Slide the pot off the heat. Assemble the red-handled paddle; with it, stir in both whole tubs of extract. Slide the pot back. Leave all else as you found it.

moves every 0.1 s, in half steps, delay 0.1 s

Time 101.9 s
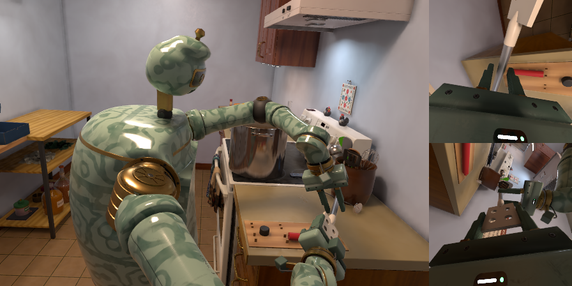C518 R578607407547501588430439538063e514586300 L594609432543590493420542543030e546553505

R497498500445500397500
R498498499444500399500
R500498500445500397500
R500498500445498397500
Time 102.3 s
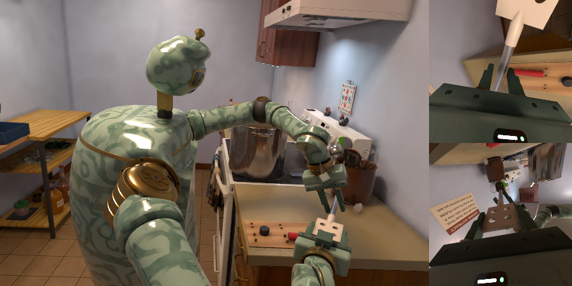C518 R578607407547501588415525546063e511592300 L594609432543590493420542543030e546553505

R500498500446500400500
R500498500445500397500
R497498500459500422500 L498500499500500497470
R497498500481500464500
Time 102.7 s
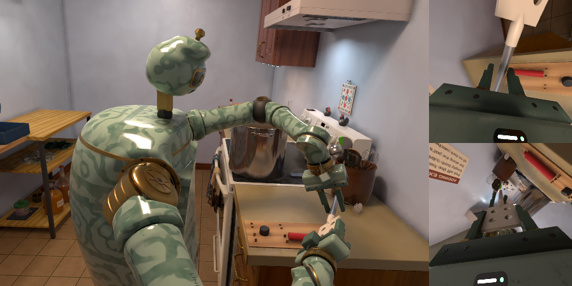C518 R578607407548500588457587523063e509597301 L594609432544590493420542543015e546553505

R496500502496498492500 L500498500500500500500
hold
R496500502514498525500
R496498502537498565500
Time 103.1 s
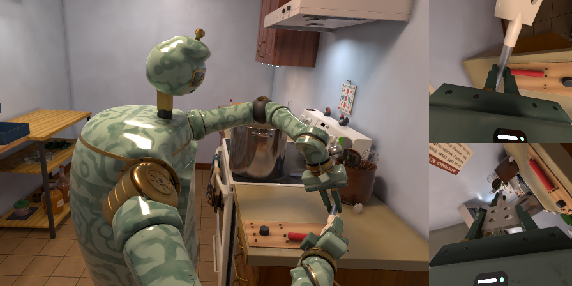C518 R578607407548500588448581528063e509597301 L594609432543590493420541543015e546553505

R496498502552498593500e512474496
R496498502559500603500e514470498
R496496502559500603500
R496498502558498602500
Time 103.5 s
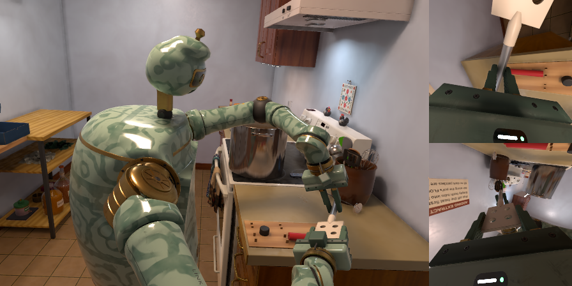C518 R578607407548500588413517547063e511591300 L594609432543590493420541544016e546553505

R496498502558500602500
R499498502556500601500
R499496502559500603500
R499496502558500602500
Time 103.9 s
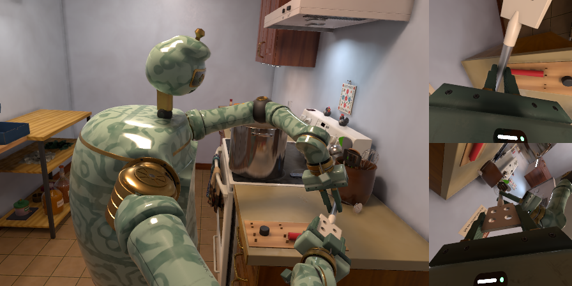C518 R578607407547501588434434536063e514585300 L594609432543590493420542543016e546553505

R497498500559500603500
R499498502558502602500 L500498500
R499498502558502602500e512478504
R499498502558500602500
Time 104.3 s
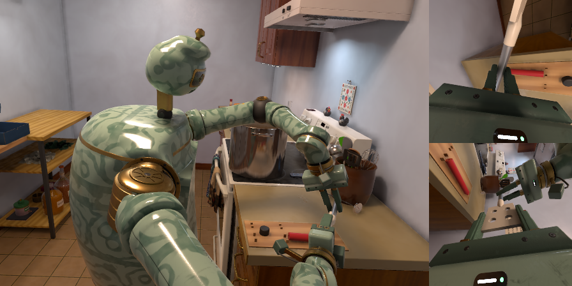C518 R578607407547501588506400498063e517580301 L594609432543590493420541544016e546553505

R500498500545500578500
R498498499522500538500
R497498500
hold
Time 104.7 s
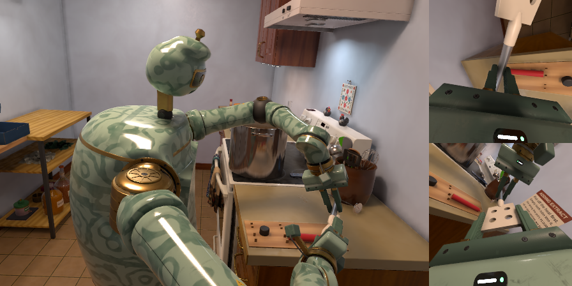C518 R578607407547501588540411479063e518578301 L594609432543590493420542543015e546553505

hold
L500500500498498499521
hold
hold
L497498500501500498500
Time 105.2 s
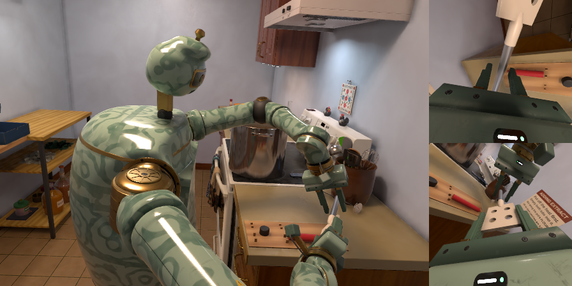C518 R578607407547501588540411479063e518578301 L594609432543590492420542543036e546553505

L496494502
L492486501
L486470502
L478452504
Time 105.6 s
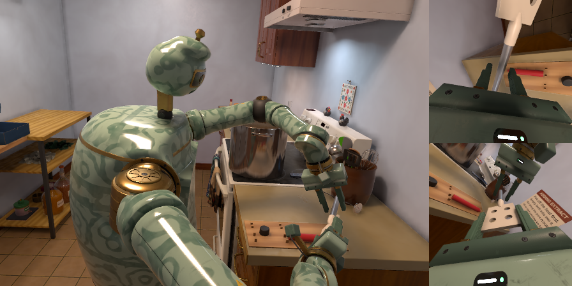C518 R578607407547501588540411479063e518578301 L593607433544590493420542543036e546551506

R496498495497500493500 L474450513
R496498485491500481500 L473458528
R494498471480500459500 L479480537500508503500
R489498453466500434500 L489508544505522506500
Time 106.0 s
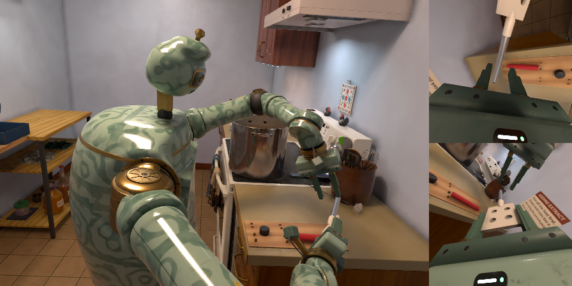C518 R577607403547500588524404487063e515578299 L587598438543590492421542545036e542546512

R488498440456500420500 L493534541512536511500
R487500435452500412500 L495550535514550515500
R487500432452500409500e449492476 L498558530516558516500
R487498432450500408500e447490477 L498564530517556514500
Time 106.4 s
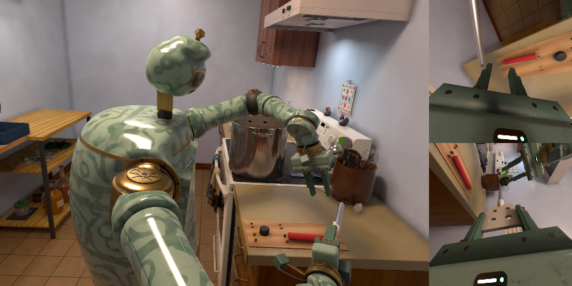C518 R575607391547500588468407517063e503577293 L586606445532594488435531570036e540551519

R486498434450500408500e448494480 L496568529516554512507
R486498434450500408500 L498570528516550509500
R490498449450500408500 L499572526518548506503
R494498474452500409500 L500576524517546504500
